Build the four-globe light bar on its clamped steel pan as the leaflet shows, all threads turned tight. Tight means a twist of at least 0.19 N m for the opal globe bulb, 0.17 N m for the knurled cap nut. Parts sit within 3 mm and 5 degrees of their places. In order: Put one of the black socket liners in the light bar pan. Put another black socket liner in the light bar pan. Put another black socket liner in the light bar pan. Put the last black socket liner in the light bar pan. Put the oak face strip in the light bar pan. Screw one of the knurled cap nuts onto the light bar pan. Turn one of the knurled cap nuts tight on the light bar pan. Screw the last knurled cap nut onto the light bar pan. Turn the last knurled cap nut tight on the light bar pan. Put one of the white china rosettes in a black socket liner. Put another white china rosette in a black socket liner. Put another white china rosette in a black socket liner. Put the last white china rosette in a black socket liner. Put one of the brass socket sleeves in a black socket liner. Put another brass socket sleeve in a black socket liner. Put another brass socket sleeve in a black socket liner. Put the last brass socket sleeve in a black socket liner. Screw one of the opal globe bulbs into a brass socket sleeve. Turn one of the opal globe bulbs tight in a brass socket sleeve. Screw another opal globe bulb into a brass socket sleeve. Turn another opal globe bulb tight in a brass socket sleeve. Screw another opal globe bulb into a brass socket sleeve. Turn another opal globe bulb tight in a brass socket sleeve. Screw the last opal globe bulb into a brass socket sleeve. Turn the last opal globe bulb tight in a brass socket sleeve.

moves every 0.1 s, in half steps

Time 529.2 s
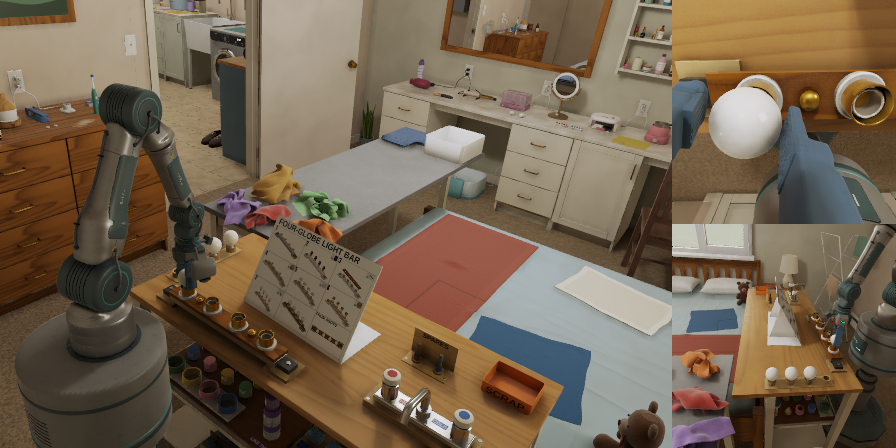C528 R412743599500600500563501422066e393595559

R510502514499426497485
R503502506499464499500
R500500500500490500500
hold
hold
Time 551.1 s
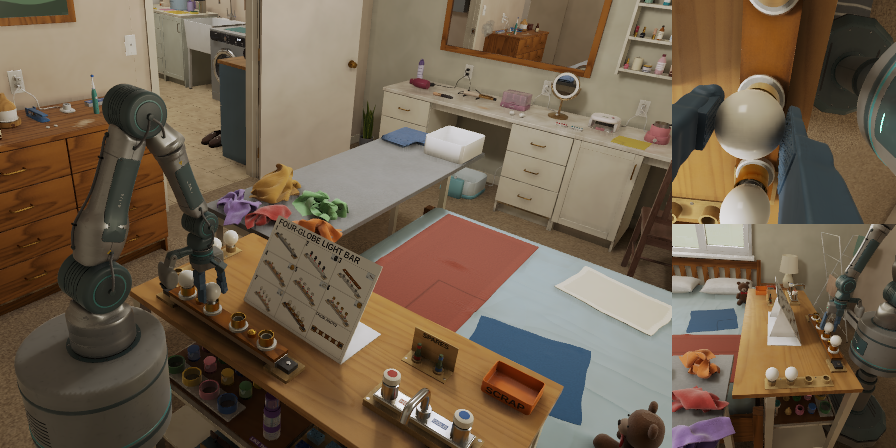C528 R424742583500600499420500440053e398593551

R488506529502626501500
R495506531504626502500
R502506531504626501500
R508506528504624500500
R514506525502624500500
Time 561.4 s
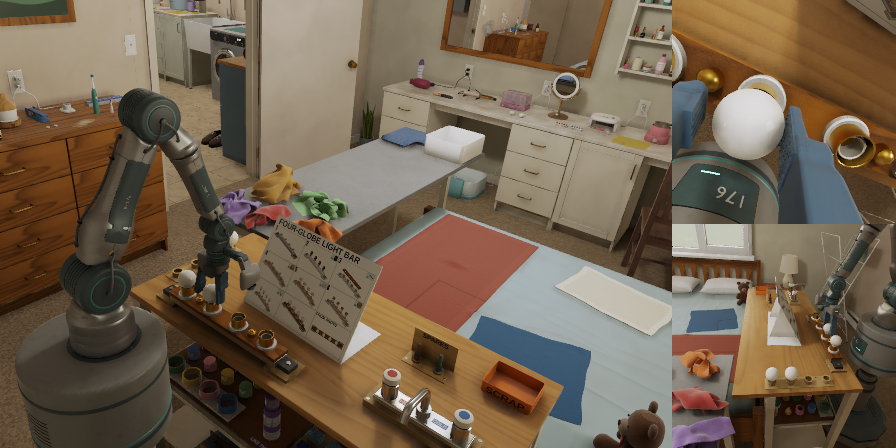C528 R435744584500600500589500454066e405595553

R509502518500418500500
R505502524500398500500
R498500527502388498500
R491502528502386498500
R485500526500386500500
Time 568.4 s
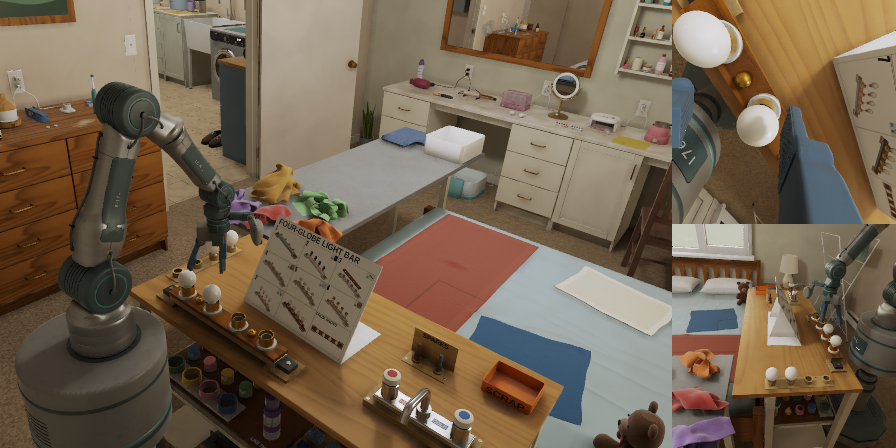C528 R433726601500600499598500521075e395591548

R467504602500420500500
R466508605502420501500
R465510603502418501500
R464512602502418501500
R466512602502418501500
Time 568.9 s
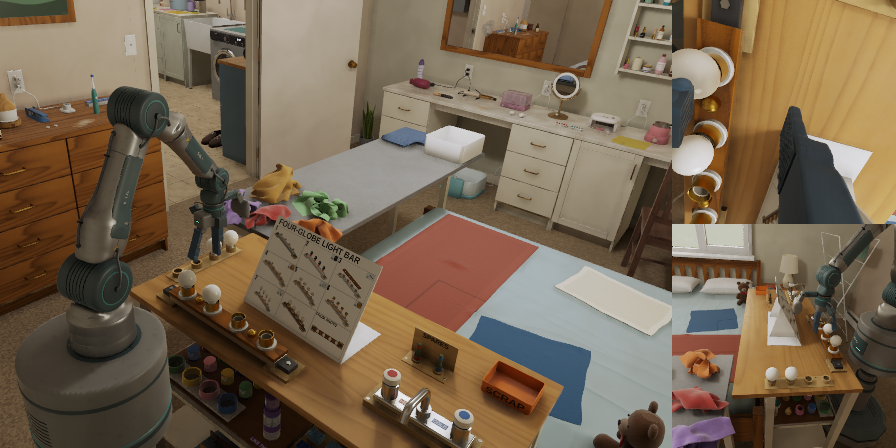C528 R424728627500600499560501580075e395597564

R465514603503418500500
R466514603503418501500
R465516602503420501500
R465516602502420501500
R464518602502420502500
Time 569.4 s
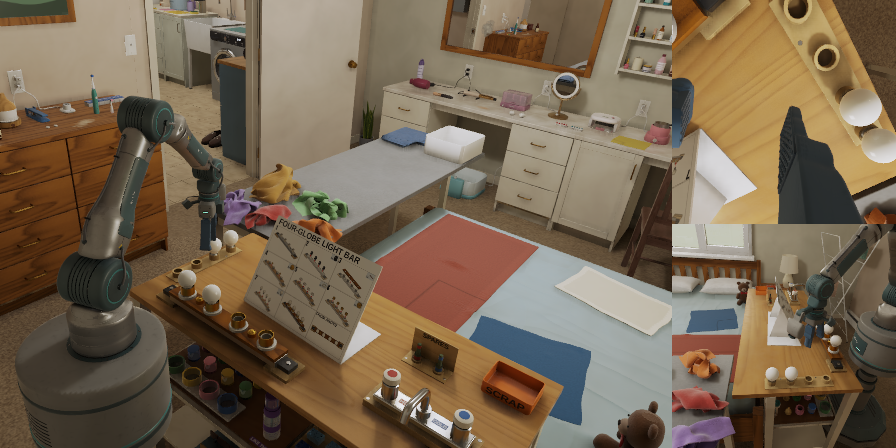C528 R416731653500600499493501600075e394607581

R466516602502418502500
R467516600502418500500
R467516597502422501500
R469516587502430501500
R476518570502442501500
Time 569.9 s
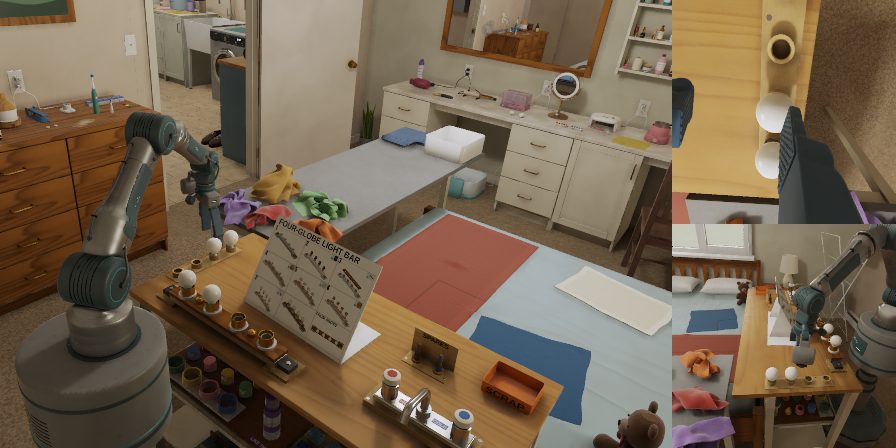C528 R408735678500600499432501574075e391621597

R484520551503458500500
R490518530503476500500
R496510511503490500500
hold
hold
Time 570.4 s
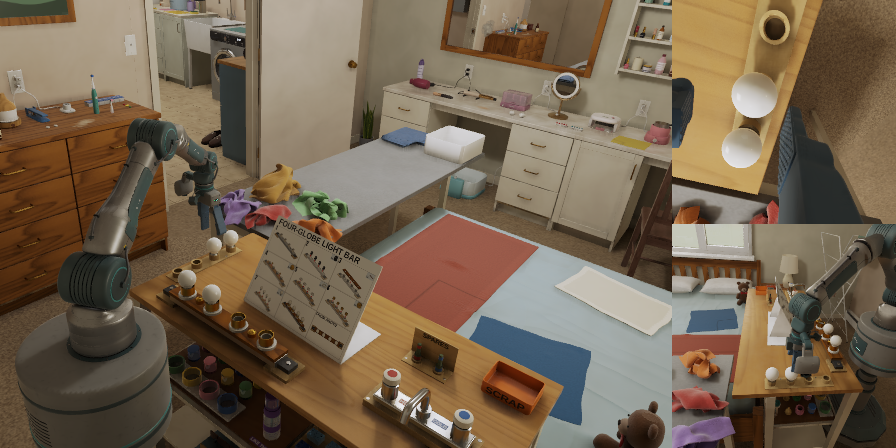C528 R406738684500600500422500562075e390627602

hold
hold
hold
R500498497
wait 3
R502518496
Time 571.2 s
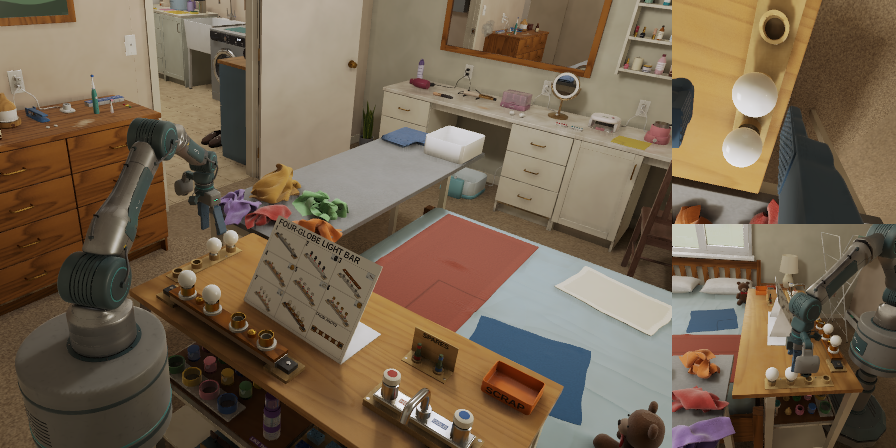C528 R406738684500600500422500562075e390627602

R503534495
R505546493
R503542495
R503544495
R503542495
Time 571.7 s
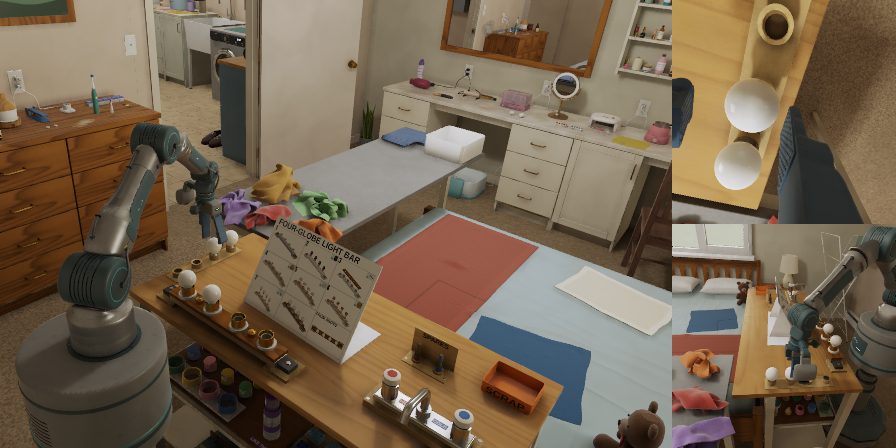C528 R407748683500600500422500562075e391631605

R503538498
R502534496
R502524499
R502518496
R503510495
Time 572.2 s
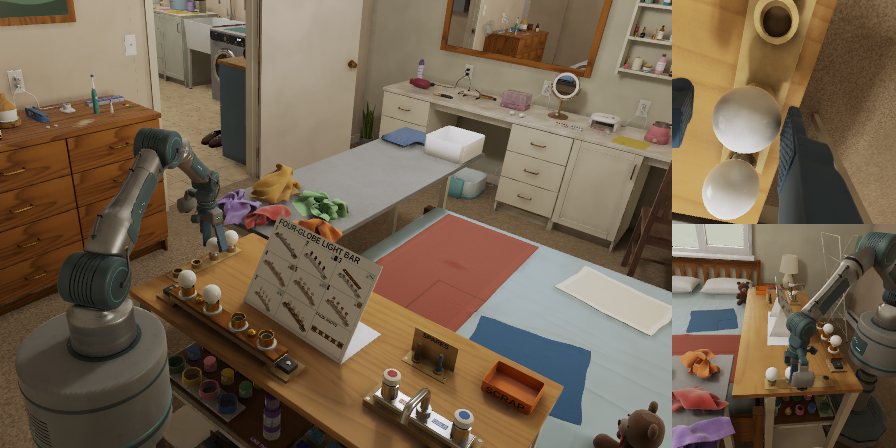C528 R407755683500600500422500562075e392635607

R505508493
hold
hold
R499500498500500500476
hold
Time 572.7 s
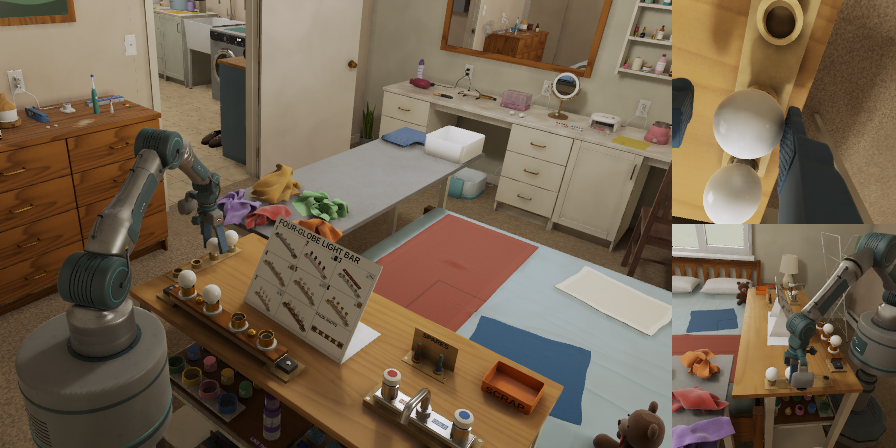C528 R408756682500600500422500562075e392636607

R500500497
hold
hold
R500500497500500500495
hold
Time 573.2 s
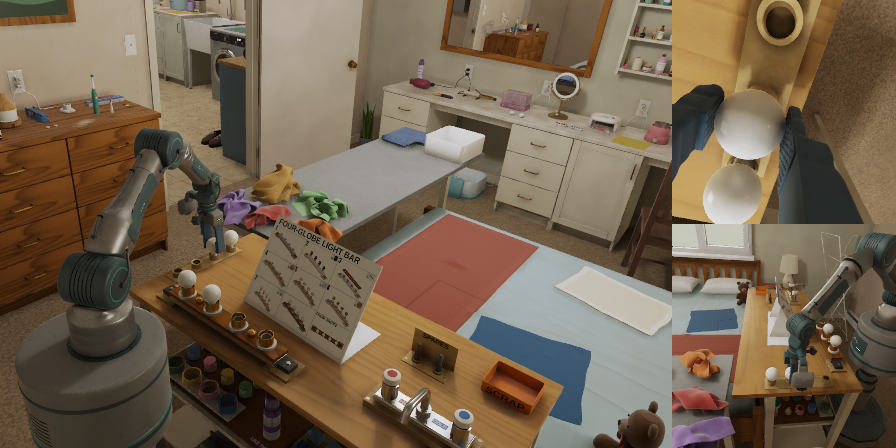C528 R408756682500600500422500562053e392636607

hold
R500474497
R500450497
R503440488500494500500
R509454473500486500500
R522464447500470500500
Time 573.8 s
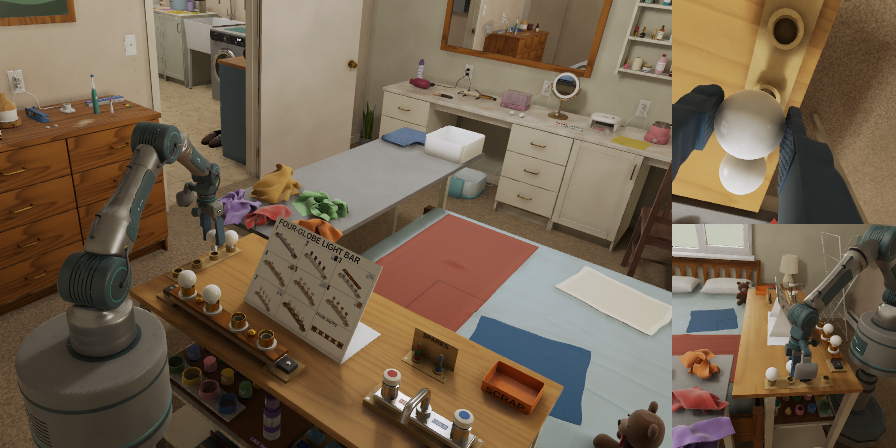C528 R408747680500600500419500559053e392629603

R532470422500456500500
R541474400500442500500
R546478388498436501500
R547478383497432499500
R548478382498430499500
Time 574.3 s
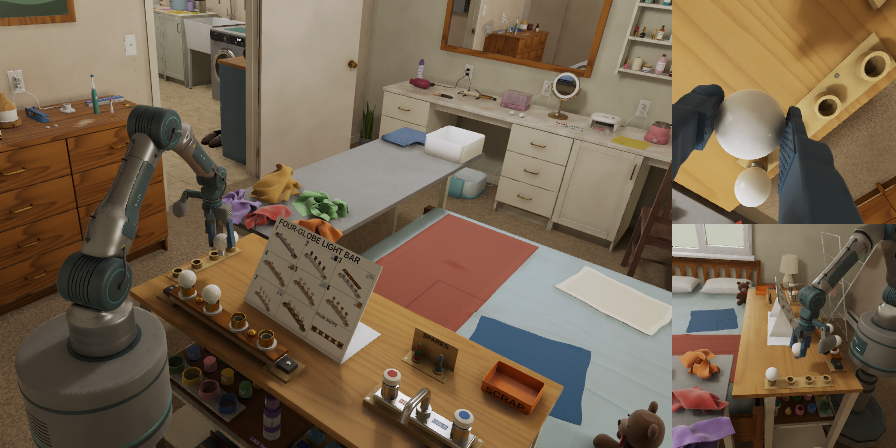C528 R417740660499600501402499520053e396613588

R548476380498430498500
R549476382498430500500
R548476383498432500500
R549478382499432498500
R549478382499430497500
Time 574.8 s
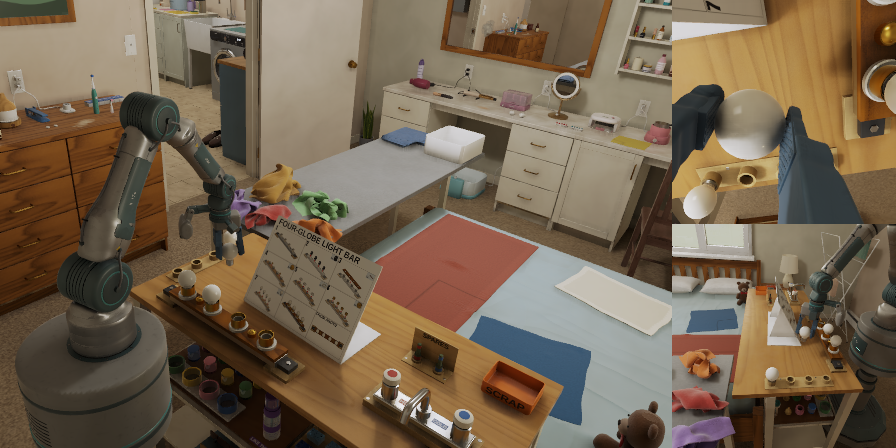C528 R430734627499600501411500454053e400601568

R548478381498430499500
R547478382497430498500
R547482381497430497500
R546482382497430497500
R544484380497430499500
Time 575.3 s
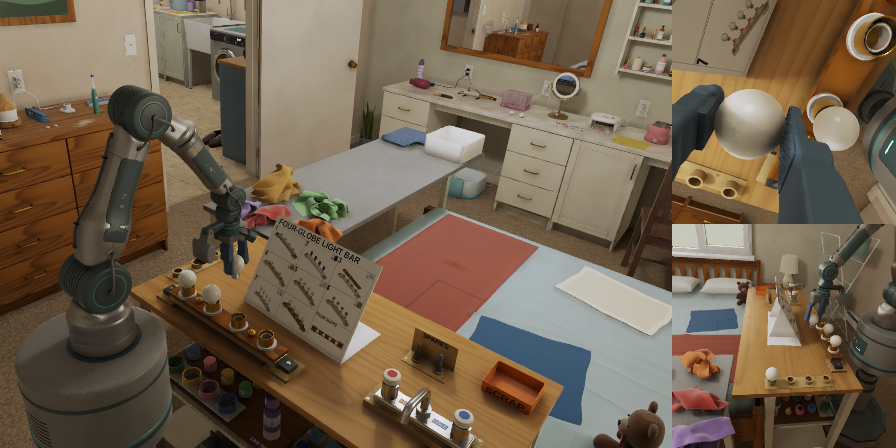C528 R442728598500600501454501411053e400593550

R542484380497430499500
R541486380497432499500
R538490389497436497500
R533496400498442496500
R524504422498456498500
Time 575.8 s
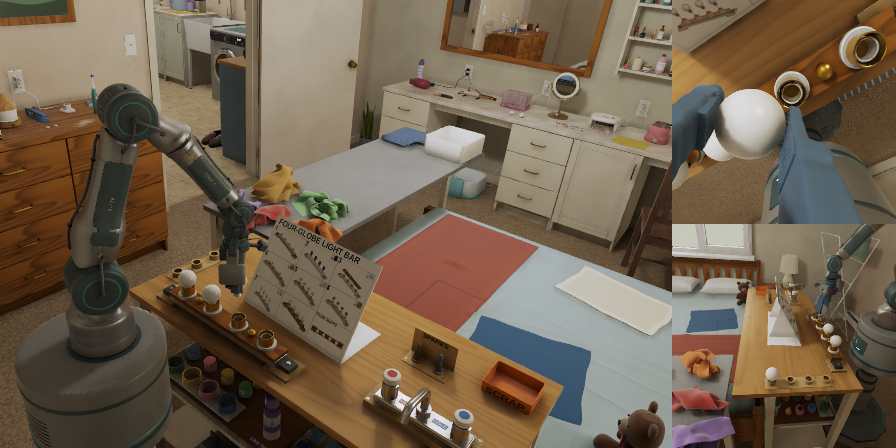C528 R451725570500600501510501400053e398589536

R515510447498470500500
R509510473498484500500
hold
hold
hold
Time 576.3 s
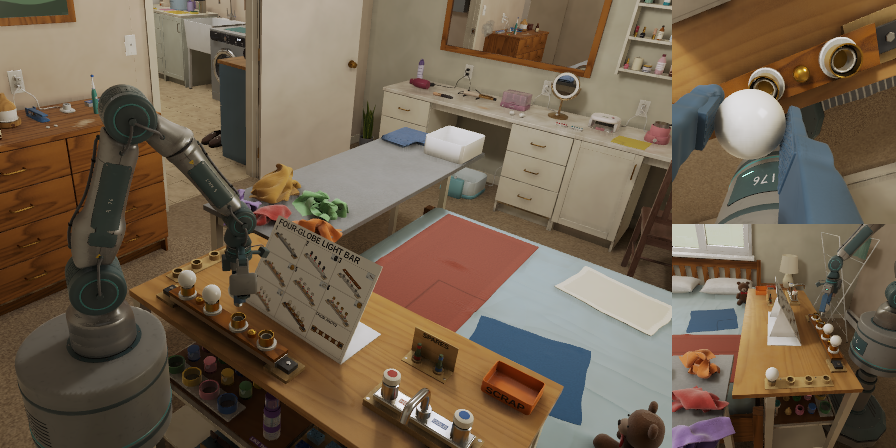C528 R453726563499600500524500403053e400589534

hold
hold
R496502501
hold
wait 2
R498520500
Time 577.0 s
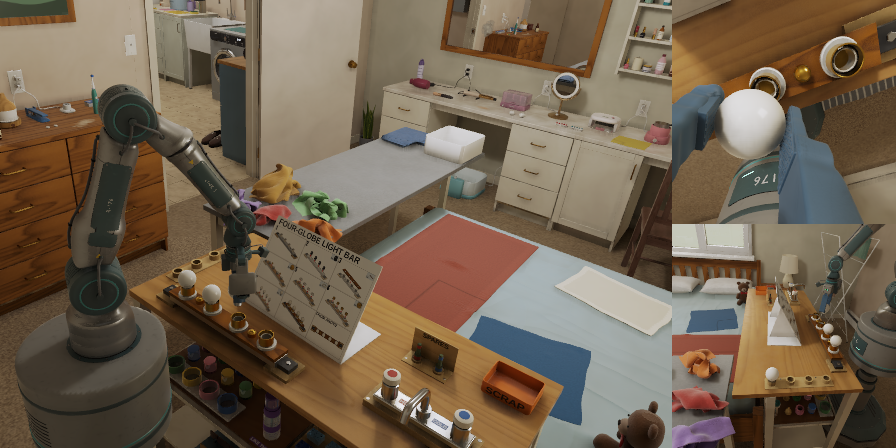C528 R453726563500600500524500403053e400589534

R498542500
R498554500
R498550500
R499538498500500498500
R498524500
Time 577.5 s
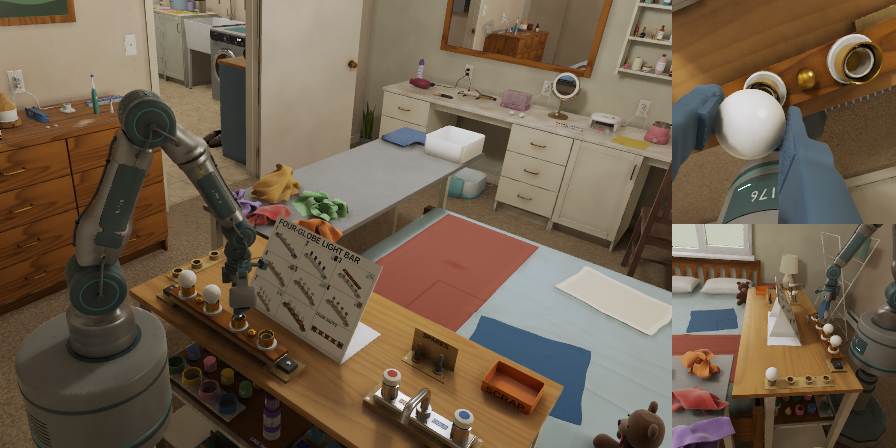C528 R453736563499600500524500403053e408593539

R498514500
R498512500
R499512498
R498514500
R498514500
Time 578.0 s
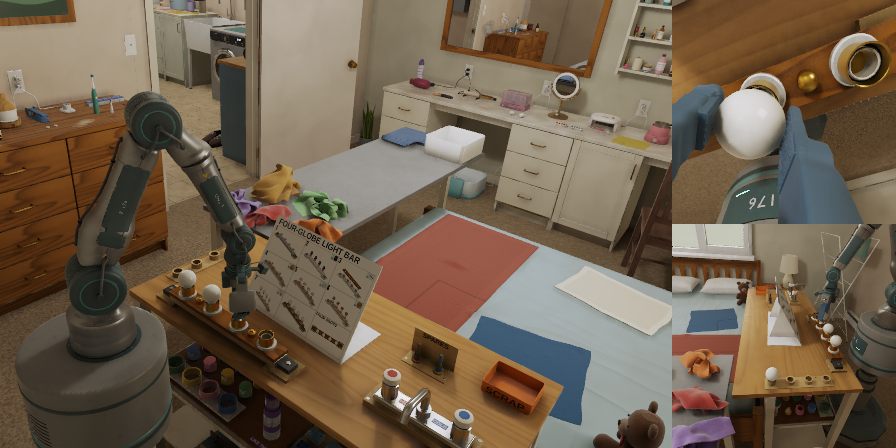C528 R453740563500600500524500403053e411594540

R498512500
R499510498
R498508500
hold
hold
R490506498500532500500
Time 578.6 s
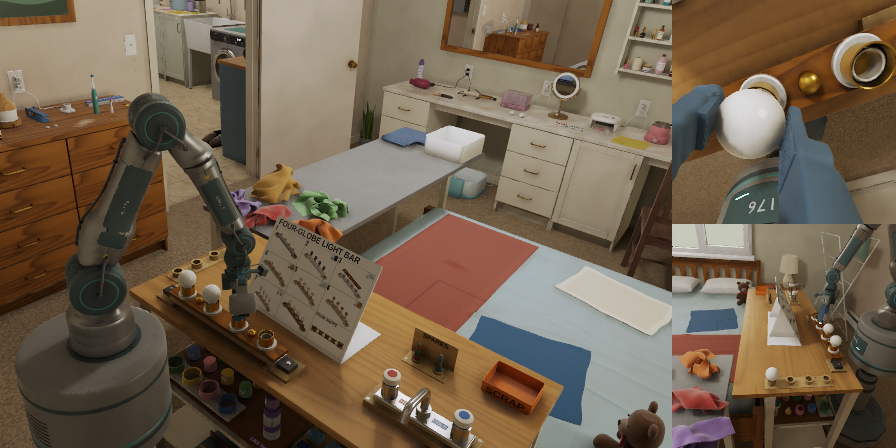C528 R453742563500600500524500403053e412595541

R484506498500566500500
R476506500500598500500
R472506505500614502500
R473506512500624502500
R474506516501626502500
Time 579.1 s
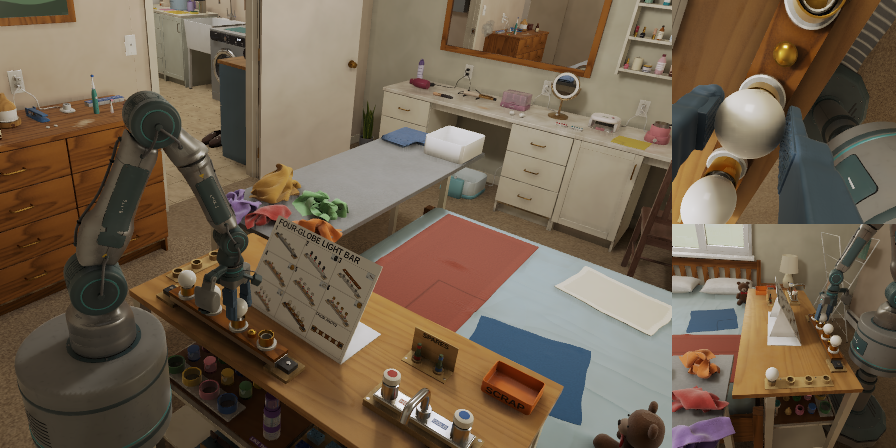C528 R448742564501600500446500416053e410594542

R481506522501626502500
R483506526503626503500
R492506528503626502500
R498506529502626501500
R505506529502624500500
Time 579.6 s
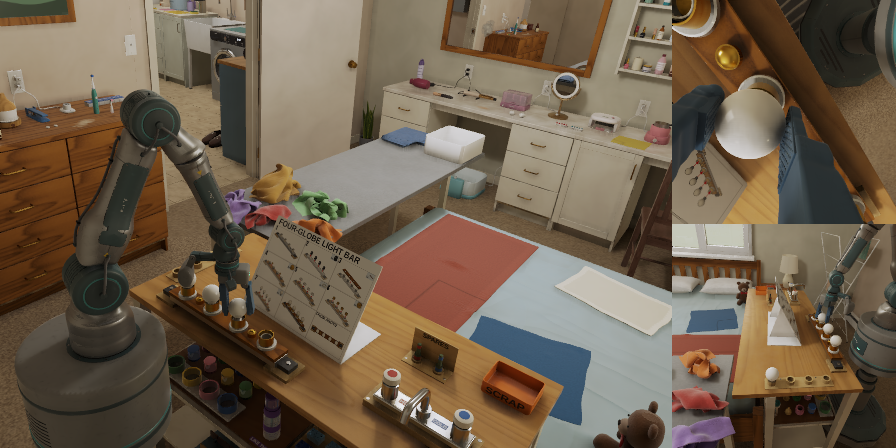C528 R444742570500600499401500510053e408594545

R511506527502624500500
R516506524504626499500
R521506520503626498500
R525506515501626499500
R528506509503624499500
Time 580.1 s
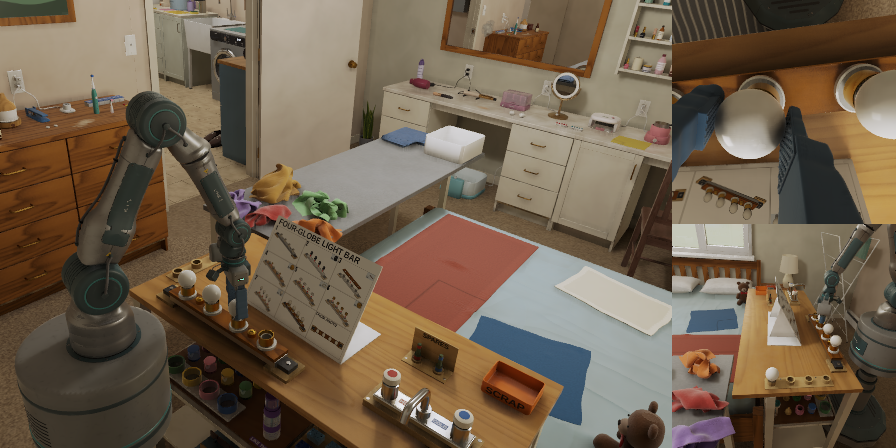C528 R448742575500600499463501593053e411596548

R529506503503624499500
R529506497502624498500
R528506491502626498500
R527506484501626498500
R523506479501626497500
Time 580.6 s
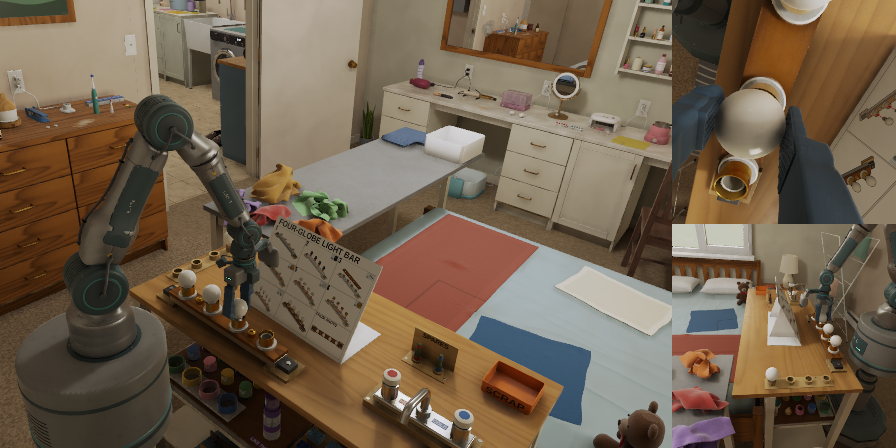C528 R455742575499600500557501582053e415597547

R518506474500626497500
R512506471500624497500
R505506469499624497500
R498506469498624498500
R492506470498622498500
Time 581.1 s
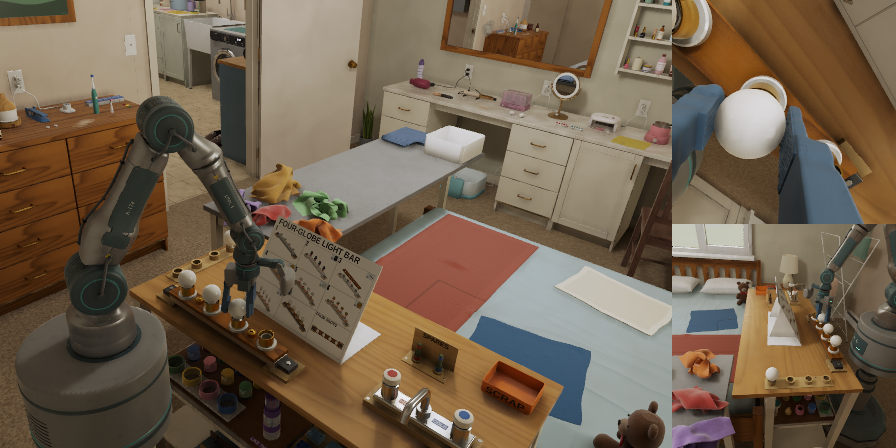C528 R458743568499600501597501478053e416597544

R488506476498610500500
R489506481498590501500
R492506489497554500500
hold
hold
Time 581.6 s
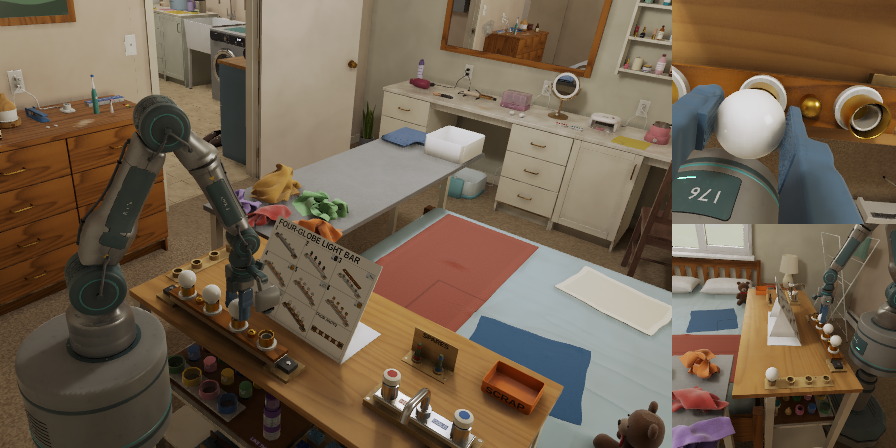C528 R456743565500600500566501425053e415596542

hold
R498506499498502499512
hold
hold
R498504499
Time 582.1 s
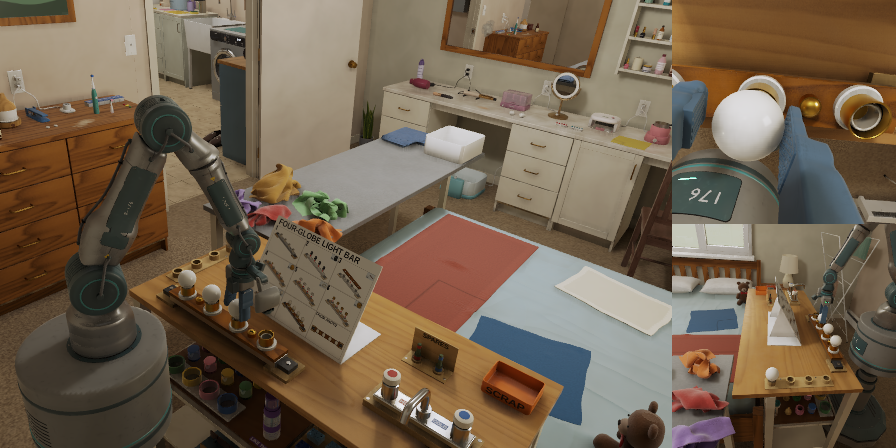C528 R456743564500600500565500424065e415596543

hold
hold
R502502501500482500500
R510500503500448500500
R515500511500416500500
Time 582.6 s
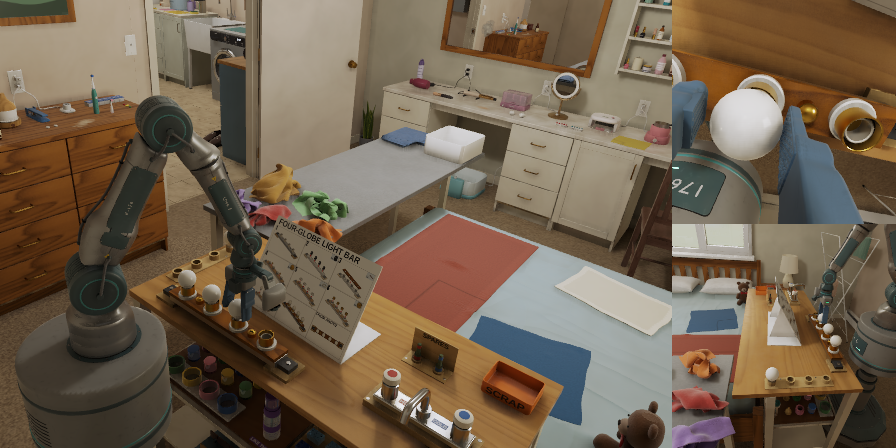C528 R457743565500600500581500441065e416596543

R513500521500392500500
R506502529500380500500
R501502533502376499500
R494502531502376500500
R487500529500376500500
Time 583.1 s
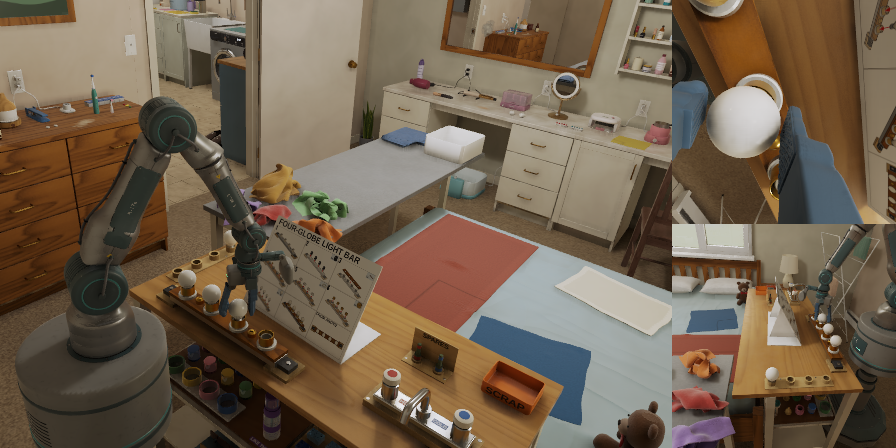C528 R458743572500600500592500540065e417598546

R479500525500376500500
R474502522500376500500
R469502515503376500500
R468502510502376499500
R467500503500376500500
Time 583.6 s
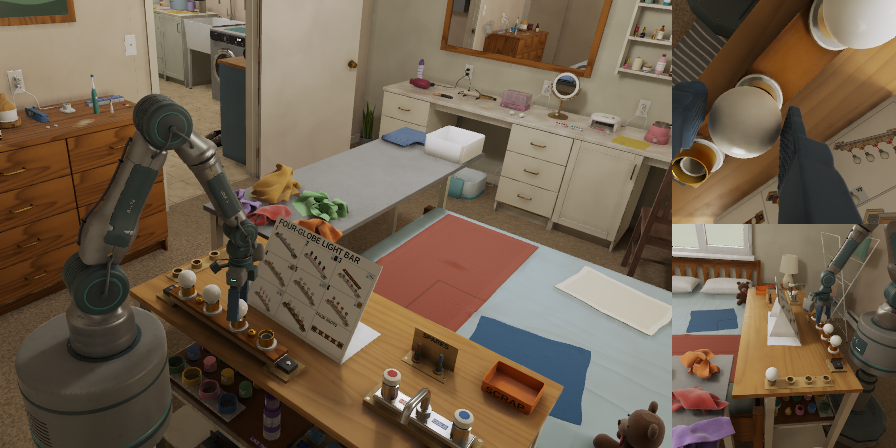C528 R452743577501600500507500600065e413597549

R467500496500376500500
R468500489500376502500
R470502481499376502500
R475502478500376500500
R481502473500376500500
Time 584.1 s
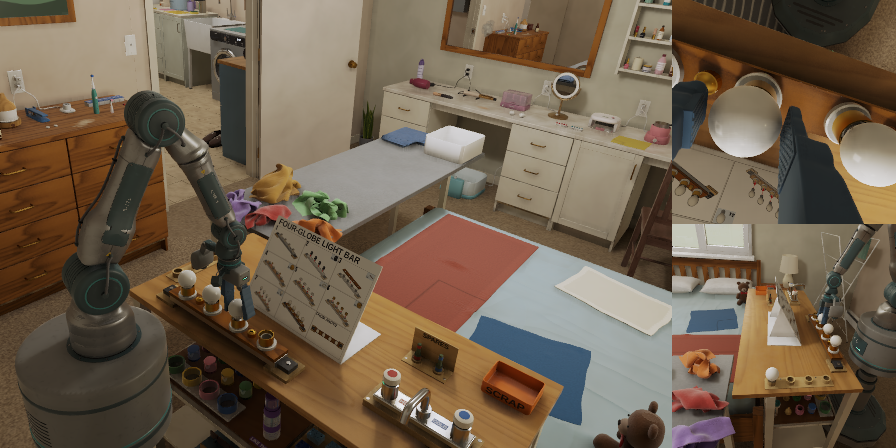C528 R445743574500600500421500561065e409595547

R487502467500376500500
R493502466500376500500
R501502467500376500500
R508502468498374498500
R515502470498374498500
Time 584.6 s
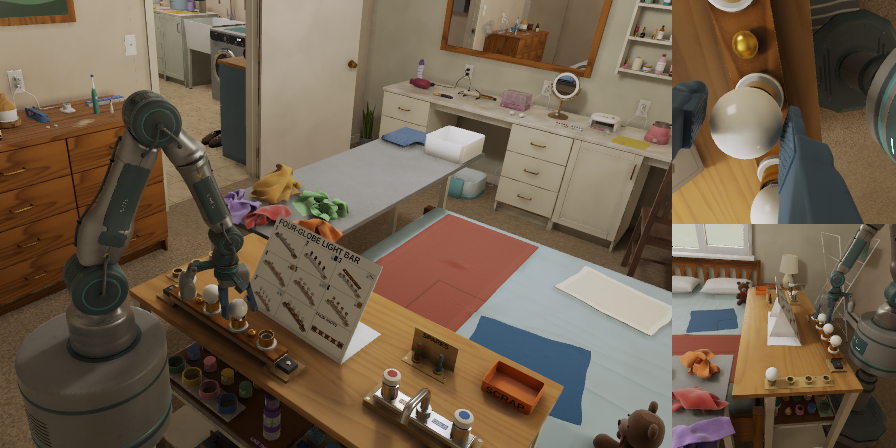C528 R445743566500600501415500448065e409594543

R519500474498376499500
R524500478498376499500
R530502486499376498500
R529502494499384498500
R523502502498396499500
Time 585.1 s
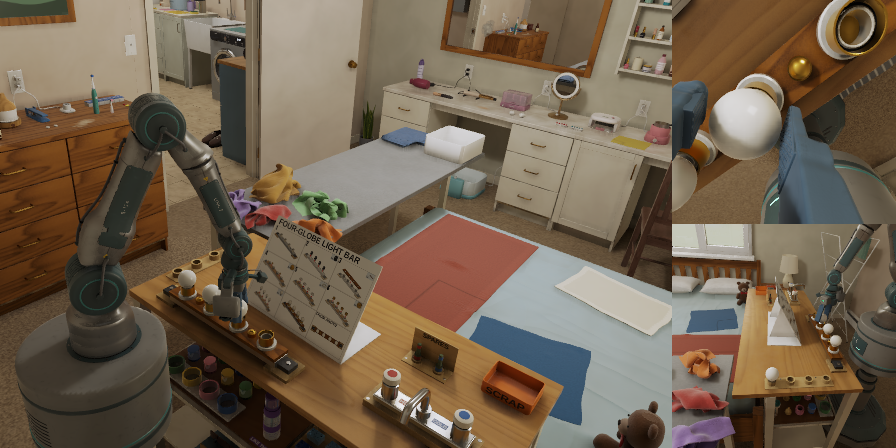C528 R451743562500600501494501400065e413595541

R514502505498426498485
R508502503500464500500
hold
R498500499
R499500498501500498500
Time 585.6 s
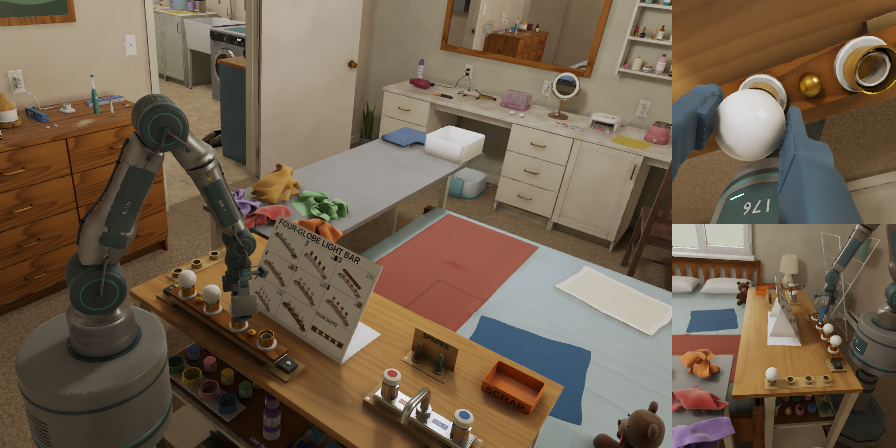C528 R453743563499600500527500404054e414595542

hold
R495500496500518500495
R487500496500552500500
R478500499500586500500
R473500502500610500500
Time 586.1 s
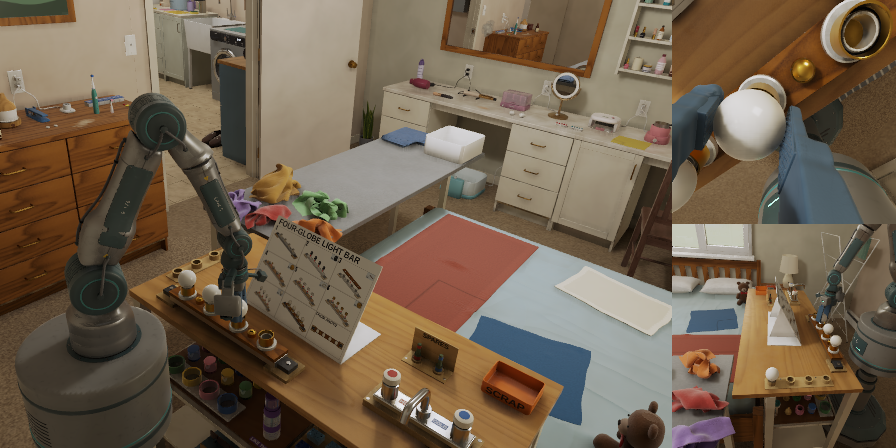C528 R450743563501600500486500401054e412595542

R472500509500620502500
R473502515502624501500
R477502520503624501500
R482500525501624502500
R489500527502624501500
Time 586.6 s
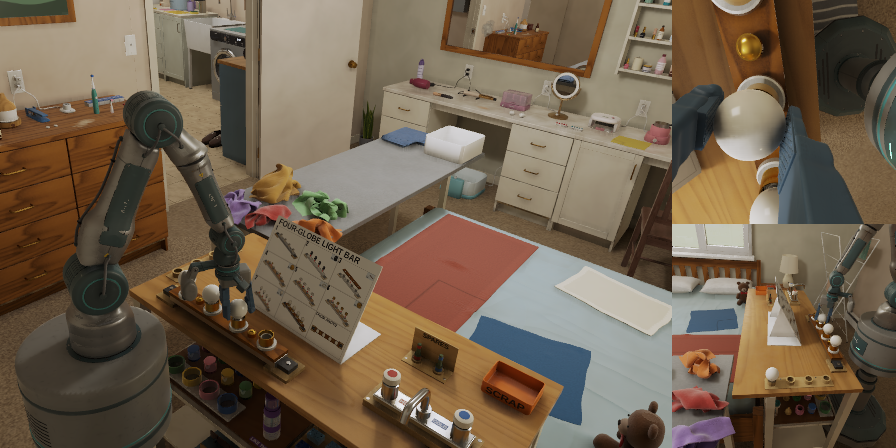C528 R445743567500600499406500466054e410594544

R495500529504624500500
R501500529504624501500
R507500530504626500500
R513500526502626500500
R518500522502624499500
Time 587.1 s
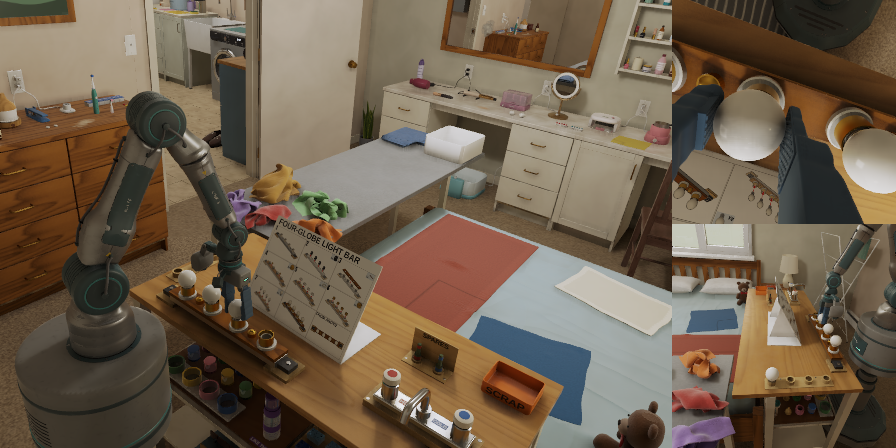C528 R446744574499600499426500568054e410595547

R523500518502624499500
R528500514503624497500
R528500507501624498500
R531500501501624498500
R530500494502624498500
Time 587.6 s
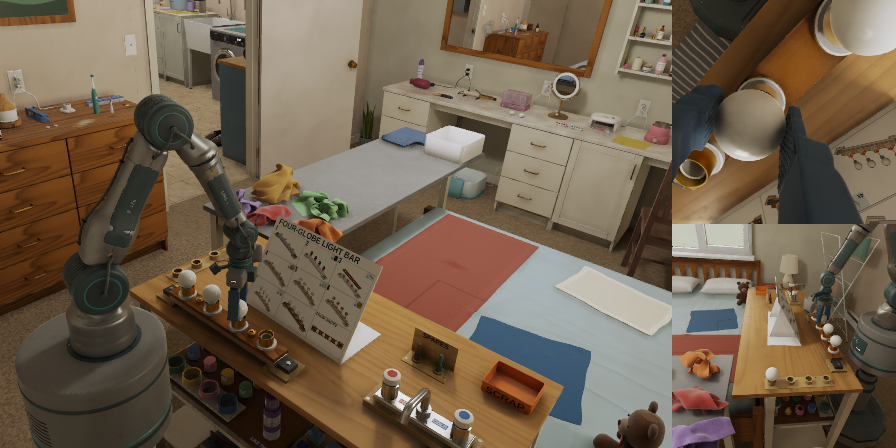C528 R453744576499600500526501597054e414597549

R529500488502624498500
R525500482499624498500
R521500477499624498500
R515500473499624499500
R509500470498624499500
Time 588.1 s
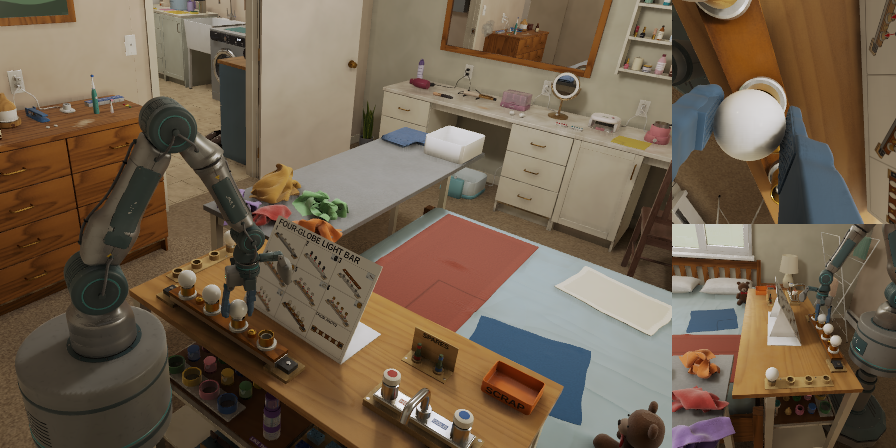C528 R458744571499600501598501522054e417598547

R502500469498624499500
R495500469498624500500
R491500473500616500500
R486500477500602500500
R488500484498574501500
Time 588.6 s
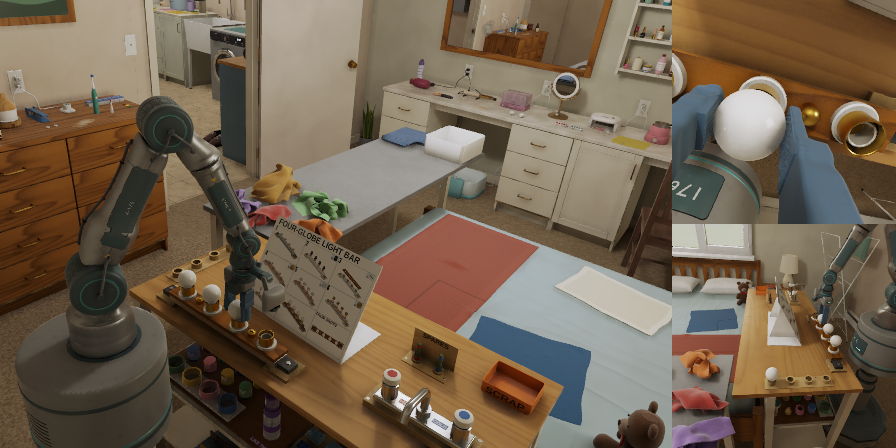C528 R456744565501600501572500430054e416597543

R492500491498538501500
hold
hold
R498500499500498500511
hold
hold
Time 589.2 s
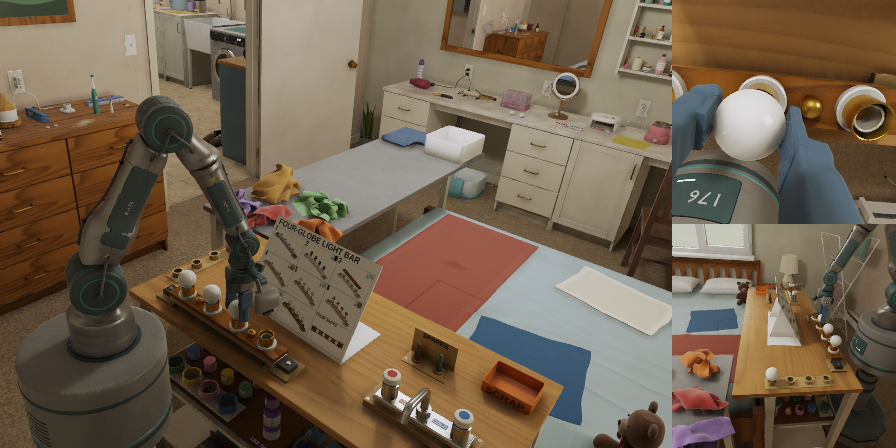C528 R456744564500600500565500424061e416596543

hold
R498502499500496500500
R504502501500474500500
R512502505500448500500
R516500513499420499500
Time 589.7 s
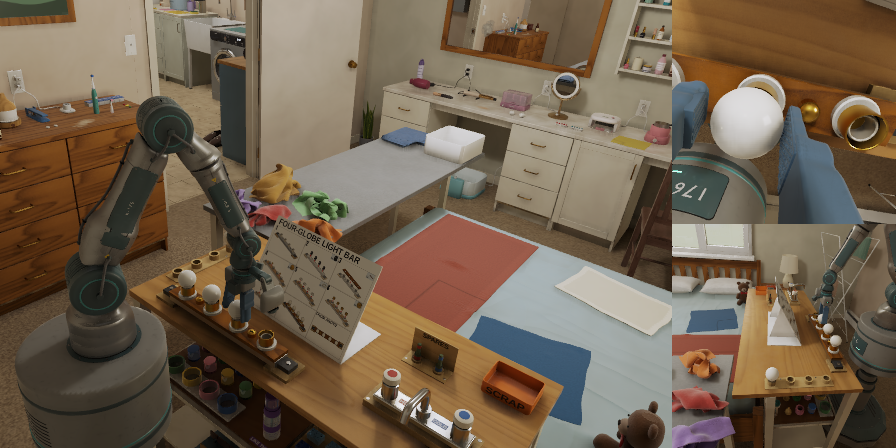C528 R457744565500600500577500437065e416597543

R512500521499400498500
R505502527500388500500
R500502530500386500500
R496502529500386500500
R490500527500388500500
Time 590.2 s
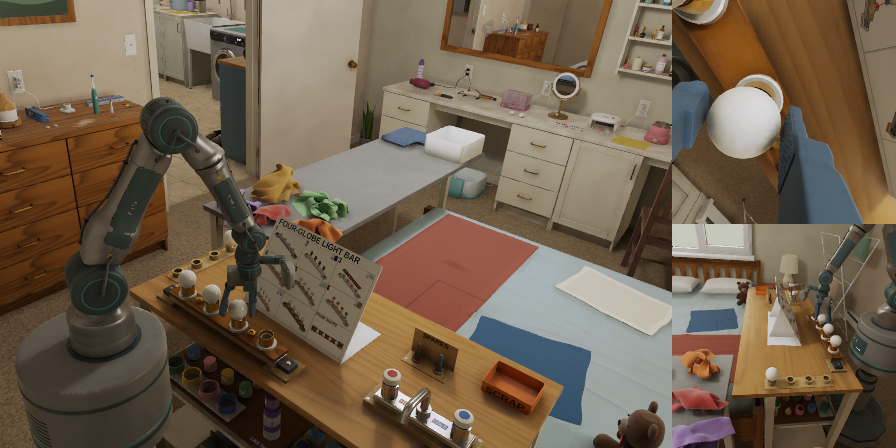C528 R459744571500600499599500515065e417598547

R483500525502388501500
R479500521503386499500
R474502518501386498500
R472502514500386500500
R470502508500388500500
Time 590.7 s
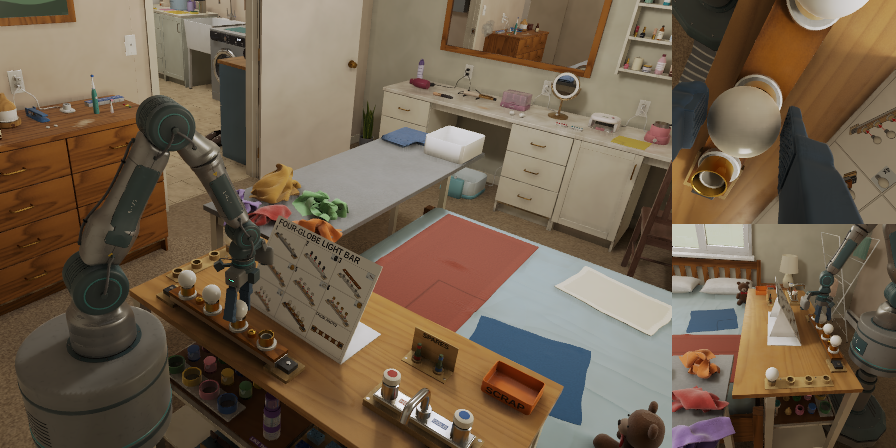C528 R454744576501600500541500591065e414598549

R468500500500388500500
R467500494500388500500
R471500490500386502500
R473502484499386502500
R477502479500386500500
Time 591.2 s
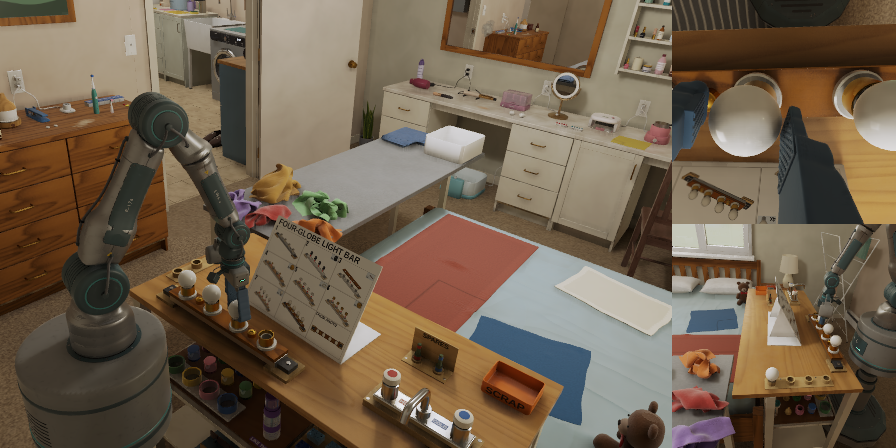C528 R447744575500600500437500578065e411596548

R480502474500388500500
R487502472500388500500
R493502470500386500500
R497502470498386501500
R503502470498386500500
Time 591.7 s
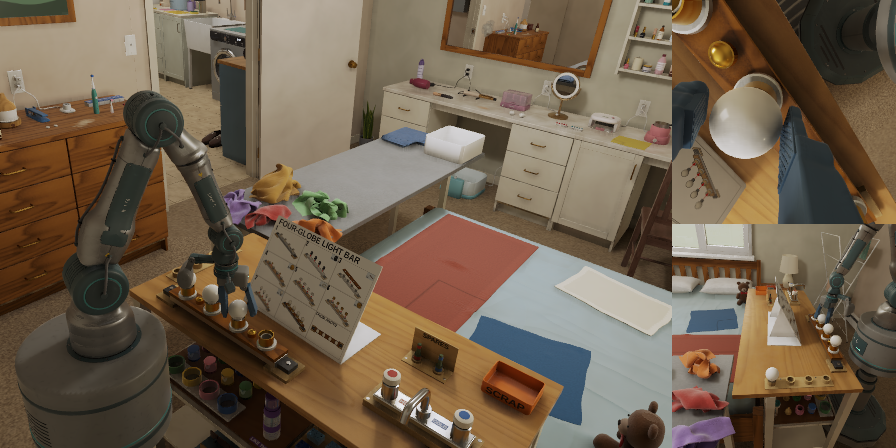C528 R444744569500600500400500490065e410595545

R509502473498390498500
R513500479501406498500
R512500486500428500486
R508500493498458499500
R503502497
